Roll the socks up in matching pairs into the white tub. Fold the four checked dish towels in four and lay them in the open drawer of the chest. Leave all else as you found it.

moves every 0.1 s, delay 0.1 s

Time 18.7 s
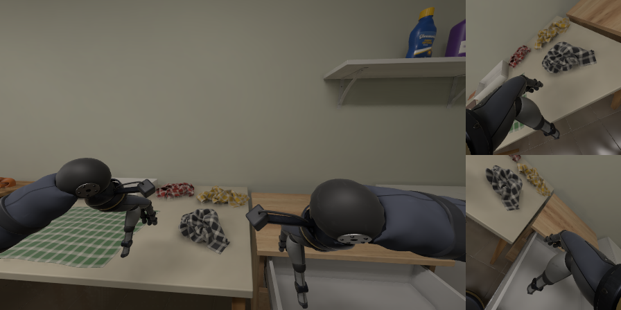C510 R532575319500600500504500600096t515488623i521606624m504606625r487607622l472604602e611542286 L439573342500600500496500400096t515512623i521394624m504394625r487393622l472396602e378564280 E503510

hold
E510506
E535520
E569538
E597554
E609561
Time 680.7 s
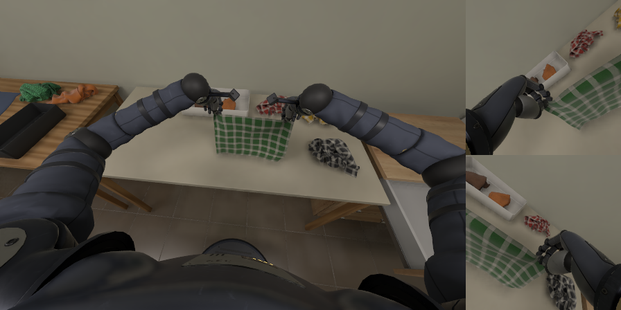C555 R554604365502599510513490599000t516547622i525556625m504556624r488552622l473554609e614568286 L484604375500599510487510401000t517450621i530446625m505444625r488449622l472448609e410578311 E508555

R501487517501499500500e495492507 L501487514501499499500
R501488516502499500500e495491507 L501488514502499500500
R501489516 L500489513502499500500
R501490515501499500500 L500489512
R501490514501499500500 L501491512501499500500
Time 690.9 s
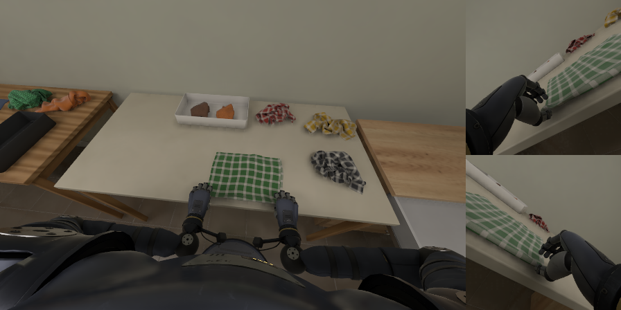C555 R546658300506582557508443581022t515528624i521565625m504566625r488566622l473568609e617606244 L476659307506582557491557419022t515472625i521435625m504435625r488434622l473432609e393610262 E508555

R499486490 L498486490
R499481492 L499481492m500499500
R500481495 L500481494500501500500
R500485497499498500500t500498500i500502500m500502500r500502500l500502500 L500483497499503501500t500501500i500498500m500498500r500498500l500498500
R500491500497493499500 L500488503497507502500
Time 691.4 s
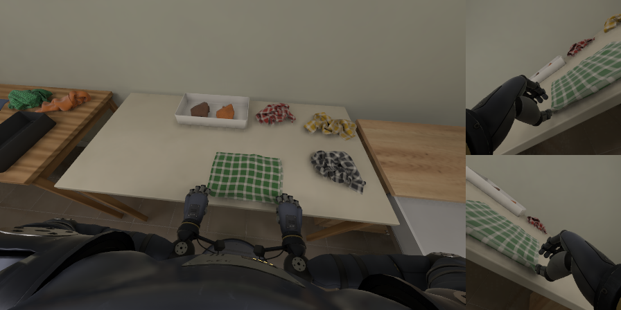C555 R546650294506582557509443581022t515528624i521565625m504566625r488566622l473568609e619604242 L476651302507582557491558419023t515472625i521435625m504434625r488434622l473432609e391609260 E508555

R501495504495488499500t500497500i500503500m500503500r500503500l500503500e516478505 L501493508496511502500t500503500i500497500m500497500r500497500l500497500
R503497509494486499500e519472506 L502495514495513502500m500498500
R504498511494486499500t500497500i500503500m500503500r500503500l500503500e519470504 L504495520494514502500t500504500i500497500m500497500r500497500l500497500
R504498513494485499500t500497500 L505495525493516503500l500497500
R504499514493484499500t500496500i500504500m500503500r500503500l500503500 L506496528493516503500t500503500i500497500m500497500r500497500l500497500
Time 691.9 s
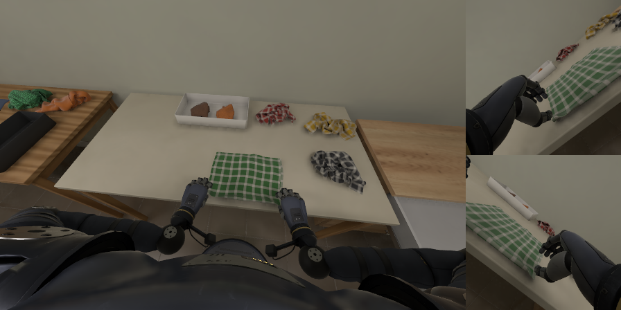C555 R547648298496587549488451586030t515525624i521569625m504570625r488570622l473572609e629590244 L477646308515587547470549418030t515476625i521431625m504431625r488430622l472428609e383596268 E508555

R505499515492483499500 L507496531493516503500t500502500i500497500m500497500r500497500l500497500e493473523
R505498515492483499500t500496500i500504500m500503500r500503500l499504500 L508497533493517503500t500503500i500497500m500497500r500497500l500497500e496474525
R504498512493483499500m500503500r500503500 L509498532493517503500t500503500i500497500m500497500r500497500l500497500e499477524
R503499509493483498500 L509498531493517503500t500503500e502479524
R501499507494483497500l500501500 L510498528495518503500e506479526
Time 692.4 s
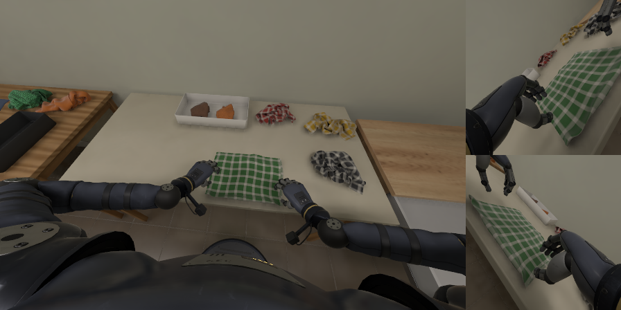C555 R548647304486593535462462585039t515520624i521574625m504573625r488574622l472576609e635578244 L481645323520593531445537425038t515479625i521427625m504427625r488426622l472424609e381585279 E508555

R498499506495483496500t500499500i500501500m500501500r500501500l500501500 L512499525496518504500i500499500m500499500r500499500l500499500
R495499505496483496500 L513499523497517505500
R492500505496483496500m500501500r500501500l500501500 L514499522497516506500t500501500i500499500m500499500r500499500l500499500
R490500504496484495500 L515500521497516505500
R489499504496485495500t500499500i500501500m500501500 L515500520497515505500i500499500m500499500l500499500
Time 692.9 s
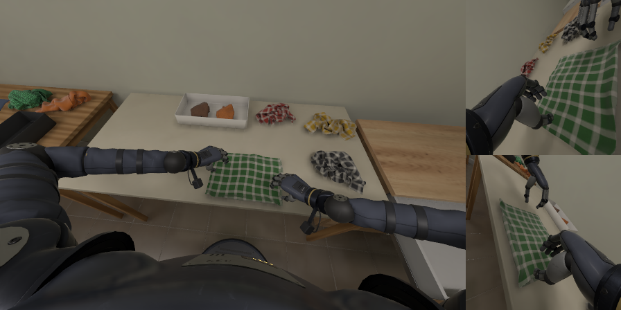C555 R546647307484596521435474571041t515519624i521575625m504575625r488576622l472578609e635569252 L488645336520597517421526445041t515481625i521425625m504425625r488424622l472423609e388573295 E508555

R489499504497486496500 L515500518498514505500
R488500504497486496500r500501500l500501500 L515500517498513504500t500501500r500499500l500499500
R488500503497487496500 L515500516497513504500
R488499503497488497500 L515500516498512504500
R488500503497489497500 L514500515499510504500
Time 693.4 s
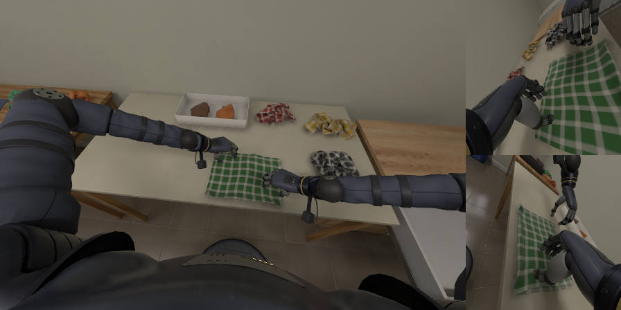C555 R540647308487599512416483552043t514518624i521576625m504576625r488577622l472579609e629558270 L496645345516598508407517468043t515482625i521424625m504424625r487423622l472422609e408552315 E508555

R488500502497489497500t501499500m500501500 L513500513498510504500t500501500i500499500m500499500l500499500e547475514
R488499502498490497500 L512500512498510504500e537487509
R488499502498491497500 L511502510498509504500e528497506
R488500502498491497500 L512502509499509503500e523503505
R490500501498492497500 L511501508499508503500e521503504
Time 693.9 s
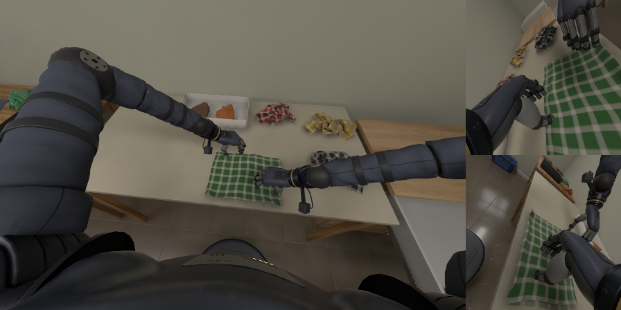C555 R534647309492600504406491533044t515517624i521576625m504577625r488577622l472579609e615546287 L504646353509600502401509487045t515483625i521423625m504423625r487423622l472421609e433541323 E508555

R494499501 L507500505499505502500e512502502
R498499500499498500500
hold
R500500499500500500500
L500500500
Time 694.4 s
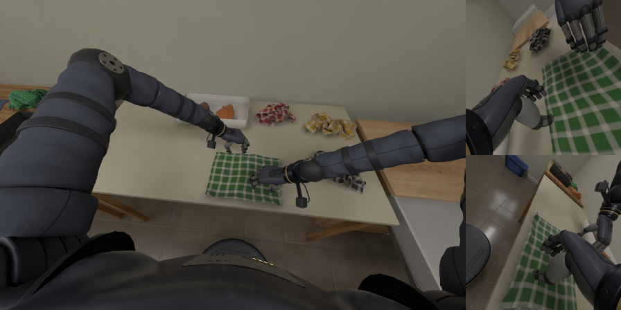C555 R531647310493600502404493528044t515517624i521576625m504577625r488577622l472579609e611543290 L506646355507600500400507494045t515483625i521423625m504423625r487423622l472421609e436541324 E508555

hold
hold
hold
R491501500500498499500 L507501501500502501500
R483502501500497499500 L513502502500503501500
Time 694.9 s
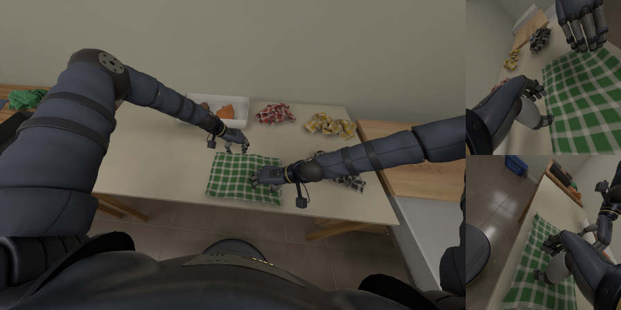C555 R531647310494600502404493528044t515517624i521576625m504577625r488577622l472579609e611543290 L506646355507600500400507494045t515483625i521423625m504423625r487423622l472421609e436542324 E508555

R478503502500495498500 L517504503500504502500
R477505502500494498500 L518506504500506502500e520510502
R476507502499494497500 L518509503501507502500e519515502
R478510501499493497500 L516512502501507502500e517517501
R483512501500493498500 L513514502500507503500e515520501
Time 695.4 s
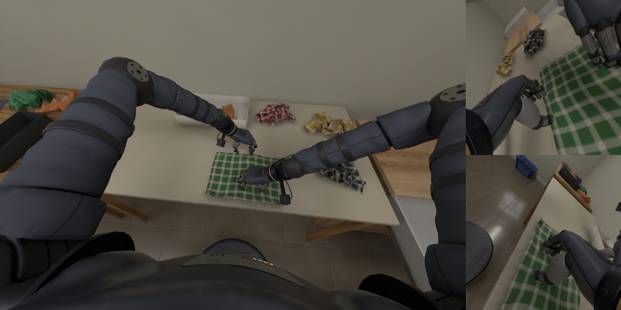C555 R519650310498600500402498518044t515517624i521576625m504577625r488577622l472579609e598543299 L515650357503600500400503504045t515483625i521423625m504423626r487423622l472421609e446545325 E508555

R488514500500494498500 L510516502500505502500e512522500
R493516501 L508517501500503501500e508521499
R496518501 L505518500e503520498
R498518500 L502517500e499520498
R499516499 L501516499e497520498
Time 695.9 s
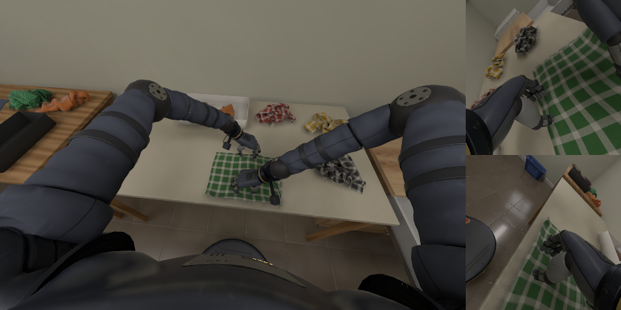C555 R514659311500600500401500511044t515517624i521576625m504577625r488577622l472579609e588547304 L519659357500600500401500511045t515483625i521423625m504423625r487423622l472421609e452557324 E508555

R499509500 L500509500
hold
hold
hold
R500500500 L500500500
R500501500 L500501500
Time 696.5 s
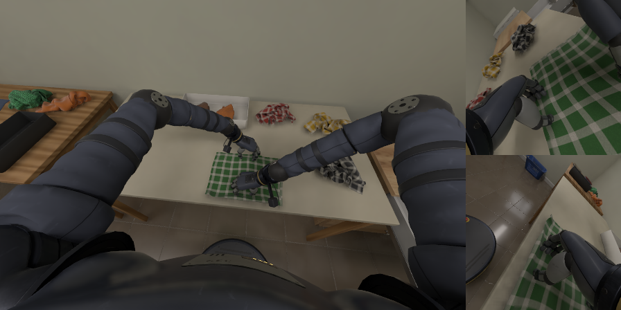C555 R514662311500600500401500511044t515517624i521576625m504577625r488577622l472579609e588552305 L520662357500600500401500511045t515483625i521423625m504423625r487423622l472421609e452562324 E508555

R500502500 L500502500
hold
R500501500 L500501500
L500502500
R500502500t500504500i500498500m500499500r500494500l500494500 Lt501495499i500501500m500501500r500505500l500506500
Rt500511498i500494499m500497499 L500502500t501488498i499505499m500503499
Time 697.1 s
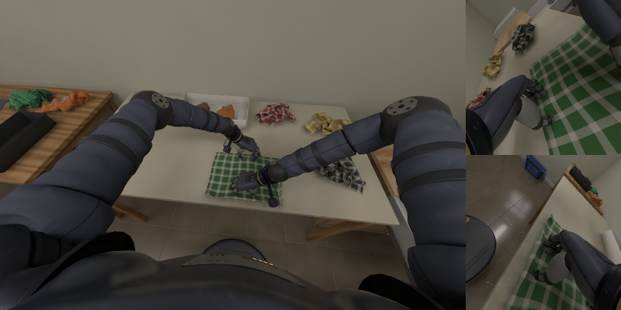C555 R514663311500600500401500511044t515517624i521576625m504577625r488577622l472579609e588553305 L520663358500600500401500511045t515483625i521423625m504423625r487423622l472421609e452563324 E508555

Rt501519497i500491499m500495499 Lt502482497i499508499m500505499
Rt501517497i500491499m500495499r500497500l500497500 L500502500t501484497i500509499m500505499r500503500l500502500
R500502500t501508499i500495500m500496500r500497500l500497500 L500502500t500492499i500505500m500504500r500503500l500503500
Rt500500501m500497500r500495500l500495500 Lt499499500m500503500r500504500l500504500
R501502500t499496501r500495500l500495500 L499503500t499503501r500505500l500505500
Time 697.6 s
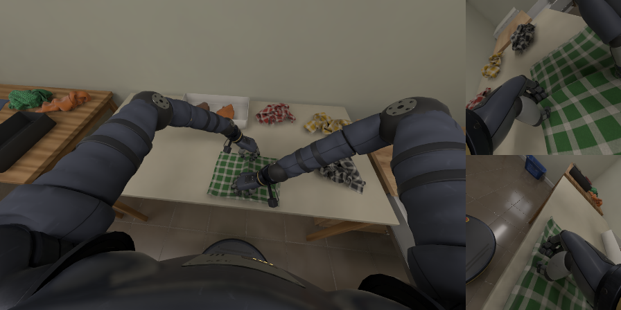C555 R514663311500600500401500511019t516535622i521567625m504571624r488569622l472571609e588553305 L520663357501600500401501511020t516466622i521432624m504429624r488430622l472428609e452563324 E508555

Rt499496501m500498500r500496500l500496500 Lt499504501
Rt499496501m500499501r500497500l500497500 L499503501t500505502m500501501r500503500l500503500
R501503500t500496501 Li500499501
Rt500496501i500501501r500500499l500499500 Lt500504501m500500501r500499500l501500500
Rt500494501i500503500m500502500r500504500l500504500 Lt500506501i500498501m500498501r500497500l500497500
Rt500492501i500505500m500503500r500508500l500508500 L499504500t499508501i500496500m500497500r500493500l500493500
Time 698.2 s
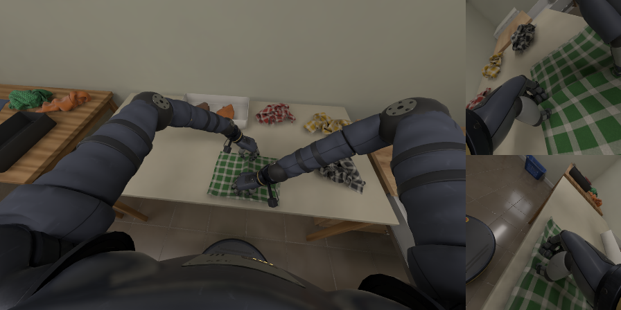C555 R514663311500600501401500511023t515530623i521567625m504568625r488564622l473566609e588554305 L520663358501600500401501511024t516470624i521432625m504431625r488435622l472433609e452563324 E508555

Rt500492501m500504500r500508500l500509500 Lt499508501r500494500l500493500
R501502500t500492501i500505501m500503501 Lt500507500i500495500m500497500
Rt500492501i500504501m500503501l500502500 L499503500t500507501r500498500
Rt500501500i500501500m500500501r500495500l500495500 Lt500504501i500500501m500501501r500501500l500502500
Rt500509499i500497500m500498500 Lt500496500i500501500m500501500r500505500l500505500
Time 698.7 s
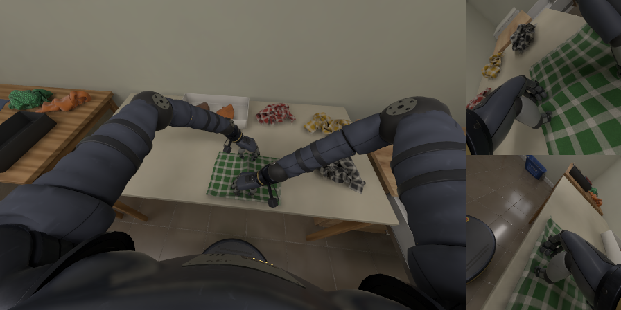C555 R514663311500600501401500511034t515523624i521572625m504572625r488572621l473575609e588553305 L520663358501600500401501511034t515477624i521428625m504428625r487428622l472425610e452563324 E508555

Rt501517497i500493499m500496499 Lt501486497i500506499m500503499
Rt502521494i500490498m500495498 Lt502477494i500510498m500505498r500504500l500504500
Rt503524491i500487496m500493498r500498500l500498500 Lt503471490i500514496m500507498
Rt501514495i500491498r500497500l500497500 L500503501i500512497m500507499r500502500l500502500
R501502500t500502501i500497500m500498501l500496500 Lt501493498i500506499r500503500l500503500
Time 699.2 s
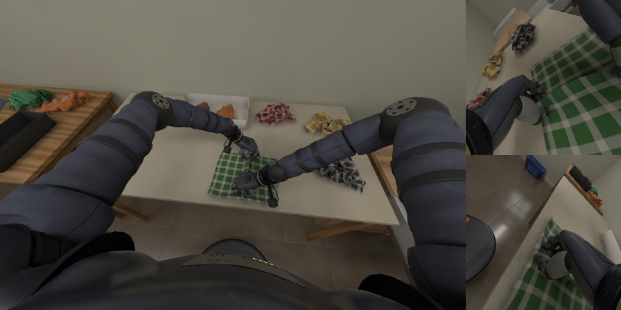C555 R514663311500600501401500511006t517544619i521563623m504566623r488567621l473569609e588553305 L520663357501600500401501511007t517457619i521437623m504433623r488433622l472431610e452563324 E508555

R500502500t499495503i500499501r500497500l500496500 L499503500t499501501i500503500m500502500r500504500l500504500
Rt499493504i500500501r500497500l500497500 Lt499504503i500501501m500501501r500504500l500504500
Rt499493503m500500501r500497500l500497500 Lt499506503i500500501r500503500l500503500
Rt499494502i500501501 Lt499506503
R501503500t499493502i500503501m500501501r500501500l500501500 L499504500t499509503i500498501m500500501r500499500l500499500
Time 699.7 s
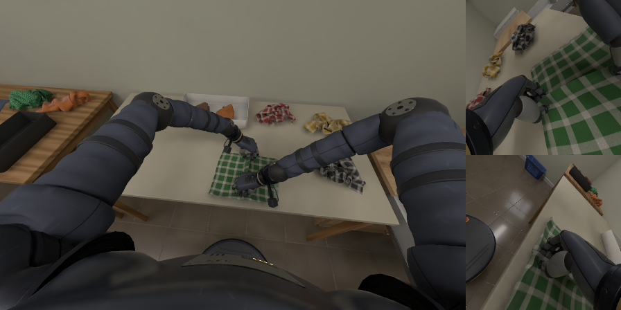C555 R514663311500600501401500511006t516541622i521561624m504563624r488562621l473564609e588554305 L520663358501600500401501511005t516457621i521439624m504436624r488438622l472436610e452564324 E508555

Rt499492502i500502501m500500501 Lt499511503m500500501r500498500l500498500
Rt500492502r500502500l500503500 Lt499511502i500497501
R501502500t500499501m500501501r500497500l500497500 Lt500501501i500498501r500503500l500503500
Rt501511497i500496499m500498499 Lt501490497i500504499m500502499
Rt502521492i500491497m500495498 L499504500t502480493i500509497m500504498
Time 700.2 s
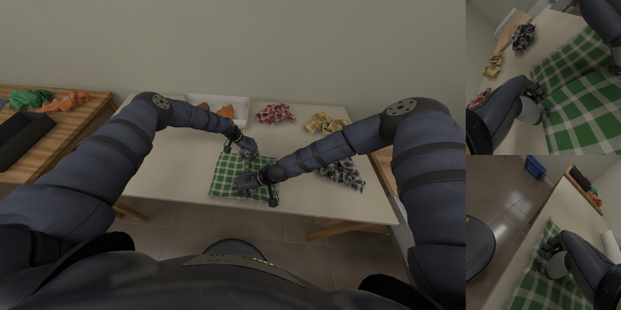C555 R514663311500600501401500511013t515535623i521562625m504563625r488563621l473565609e588553305 L520663358501600500401501511015t515467624i521438625m504437625r488437622l472435610e452563324 E508555

R500503500t503521491i500490496m501494498l500498500 Lt502477491i499511496m500506498r500502500
Rt504524488i499486495m501493498r500499500 Lt503474486i499514494m500507497
Rt504524487 Lt503473485i499515494m501508497l500501500
Rt504527485i499484494m500493497l500499500 Li499516494r500501500
Rt504528484i499482493m500492497r500498500l500498500 Li500517494
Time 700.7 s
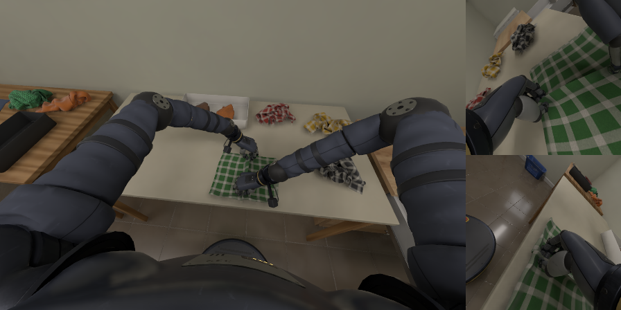C555 R514663311500600501401500511001t516544621i521559624m504560624r488559621l473561609e588554305 L520663358501600500401501511000t516454620i520440624m504441623r488441622l472438610e452563324 E508555

Lt504474485i500518493m500506498r500502500l500502500
Rt504529484m500491497r500498500 Li500519493
Ri500481493r500498500l500499500 L500503500m500507498
Rt505529483r500498500 Lt503474485r500501500l501501500
Rt505530483m501490496r500497500l500499500 Li498520492m500507497r500501500l501501500
Ri500480492l500499500 Lt503473484m500507497r500502500l500502500
hold
Rl500499500
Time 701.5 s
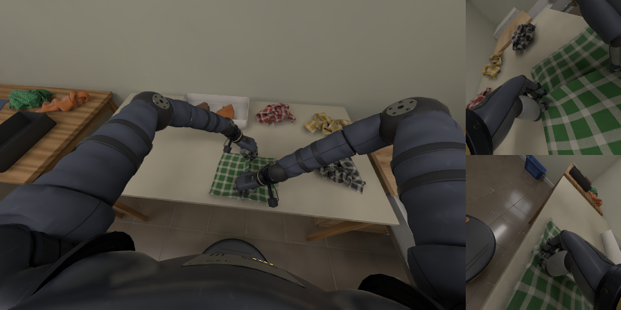C555 R514663311500600501401500511001t516543622i523559625m504559624r487557622l473558609e588553305 L520663358501600500401501511000t518453620i524440625m504443623r488445622l472443610e452563324 E508555

Rt504531482
R501501499m500490496 L499501499
R501494499 L499495499
R500486499r500498499 L499488500e492490501
R500481499r500498499l500499500 L499481500i496521492m501507497e489489502
R500478498t504532482r500498499 L499478498e489486502
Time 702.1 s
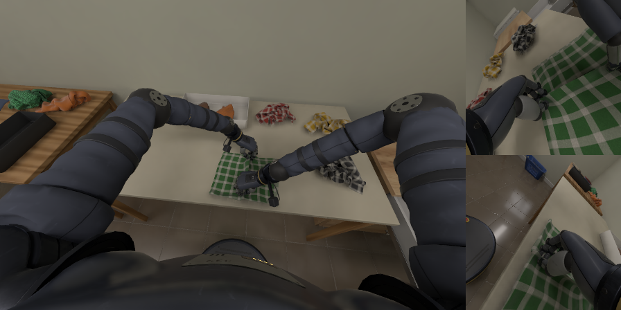C555 R514659311500600500401500511000t517543622i523559625m504559625r487556622l473557609e588548304 L519659357500600500401500511000t518452620i524440625m504444623r488445622l472443610e449560324 E508555

R500475499499500499500 L500475498500500501500e491484502
R500473499 L500474498t502473484m500507497r500501500l500501500e489484501
R499471499i497479491m501489495r500498500 L500471499i495521491e487482500
R499469497 L500469498
R499467496t503532481l499499500 L500467496i497523491m500508497
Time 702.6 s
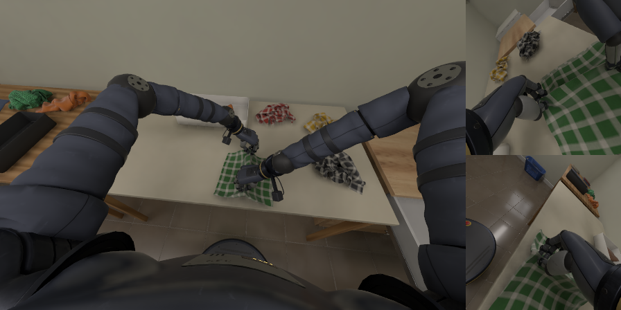C555 R514647310501600500401501511000t517544622i524559625m504559625r487556622l473556609e587536303 L519647357500600500401500511000t517452620i523439625m504444623r488446622l472444610e444553325 E508555

R499467495r501498499 L500466496i502524490
R499468494i493481492 L499467495r500501500
R499469494 L499469495t503473484i499525490l500501500
R499471494 L499471495i490521491m501507497r500502500l500502500
R499474494t502533481i496478491 L500473495
